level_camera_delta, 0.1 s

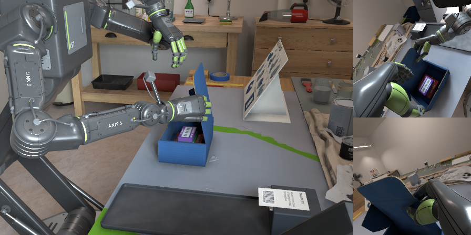R 67 405 1091, 26 36 89, 95 -25 -18, 2, tips 14 42 122, 19 59 125, 5 59 124, -12 59 121, -28 59 109. L -37 294 1202, -10 99 9, -77 -13 62, 70, tips 15 -5 125, 21 -89 125, 4 -89 126, -13 -90 122, -28 -91 108. Base. Camera 1324, 0 38 92, 100 0 0

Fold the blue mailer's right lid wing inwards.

R482511503496500483498t502526487i501480492m500491496r500497499l500499500 L500494499501495501501t500500500i500500500m500500500r500500500l500500500 B500500500
